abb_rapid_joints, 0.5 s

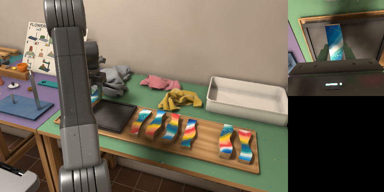R joints -38 42 74 -1 61 34, 549 288 78, 5 1 -100, 7 -100 -1, 43. Torso joints 420. Base. Camera -263 -277 655, 80 32 -51, 38 -92 2
MoveAbsJ [-37.6,41.9,74.4,-1.4,61.1,34.4], vmax, fine, tool0;
g_MoveTo 42.7;
Set_torso [420.1];
Set_base [0.0,0.0,0.0];

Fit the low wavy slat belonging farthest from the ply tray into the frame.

MoveAbsJ [-43.3,46.3,67.6,-1.8,63.9,41.0], vmax, fine, tool0;
g_MoveTo 32.8;
Set_base [0.0,-0.2,0.0];
